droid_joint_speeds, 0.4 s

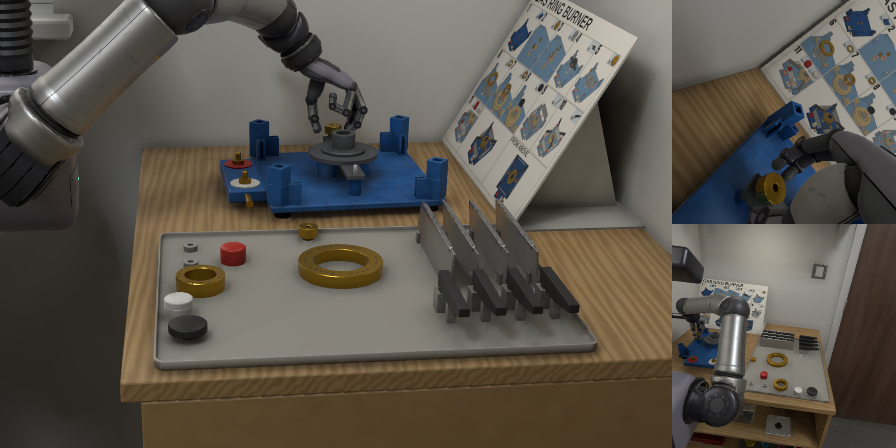R joints 136 -1 60 85 -76 -60 77, 506 139 73, -1 -1 -100, 100 6 -1, 36, tips 13 16 104, 20 65 106, 5 65 105, -9 35 48. Torso joints 612. Base. Camera 290 -1520 549, 12 93 -36, 99 -13 2

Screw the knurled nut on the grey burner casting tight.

[-0.67, 0.49, 0.60, -0.18, 0.43, 0.17, -2.49, 0.36, 0.000, 0.000, 0.000, 0.000, 0.000, 0.000, 0.000, 0.000, 0.000, 0.000, -0.003, 0.011, 0.000, 0.000, 0.000, 0.000]
